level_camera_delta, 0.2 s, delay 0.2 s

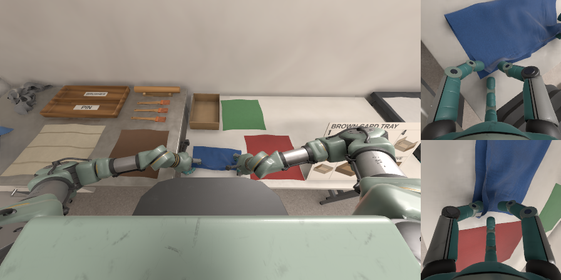R 149 668 288, -12 90 41, 34 -35 87, 29, tips 0 -23 147, 19 12 146, -19 11 147. L -79 667 283, 46 85 25, 88 -48 2, 30, tips 0 23 147, 20 -11 147, -20 -11 146. Base. Head 0 57. Camera 1493, 0 84 54, 100 0 0

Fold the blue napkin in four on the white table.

R503476488499499500509t500494500i505503500m495503500 L494478490500500500509t500505500i505497500m496497500 B500500500
